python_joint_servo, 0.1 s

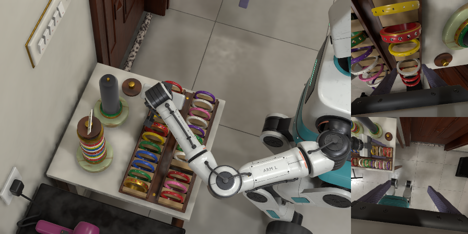R joints 150 13 -115 59 145 -113 45, 408 -109 397, 0 0 -100, 0 -100 0, 128. L joints 81 39 -72 78 103 -81 -51, 554 133 47, 2 -50 -87, 100 3 0, 87. Torso joints 216. Base. Camera 337 941 1531, 10 -45 -89, -94 -33 6
right.servo_j([2.621, 0.220, -2.008, 1.038, 2.524, -1.977, 0.788])
right.gripper.move(0.128)
left.servo_j([1.405, 0.684, -1.265, 1.357, 1.804, -1.407, -0.899])
left.gripper.move(0.087)
torso.move(0.216)
base.move(0.000, 0.000, 0.000)

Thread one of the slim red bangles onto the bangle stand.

left.servo_j([1.407, 0.683, -1.265, 1.357, 1.804, -1.407, -0.898])
left.gripper.move(0.061)
